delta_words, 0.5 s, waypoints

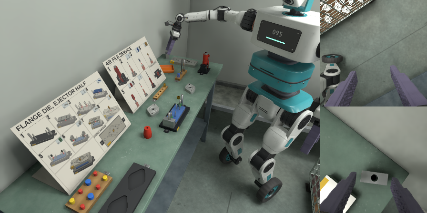R 58 648 1614, -32 95 -3, -9 0 100, 70. L 494 528 503, 0 100 0, -75 0 -66, 67. Base. Camera 706, 0 59 80, 100 1 0

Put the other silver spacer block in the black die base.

R left 1 down 21 away 2 cw 1 B500500500
